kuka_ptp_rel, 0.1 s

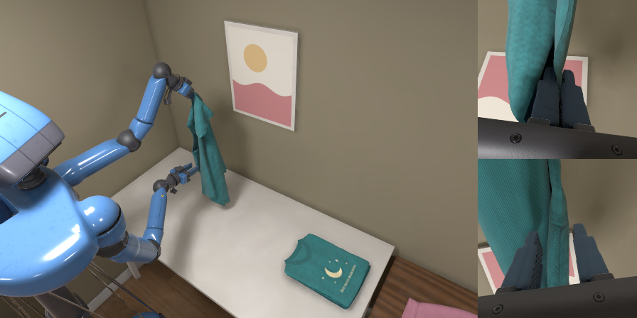R joints -36 22 86 -52 -44 50, 693 75 1182, 98 3 -18, -3 100 0, 36. L joints -14 87 57 -1 -108 1, 770 44 1556, 57 -13 -81, 21 98 0, 7. Torso joints 818. Base. Camera -127 -966 2286, 58 51 -64, 61 -79 -8

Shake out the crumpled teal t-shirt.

R: PTP_REL {A1 0.59, A2 1.19, A3 -2.17, A4 -0.35, A5 1.05, A6 0.68}
L: PTP_REL {A1 -0.01, A2 -0.02, A3 0.08, A4 -0.01, A5 -0.05, A6 0.00}
L: GRIP(0.4)
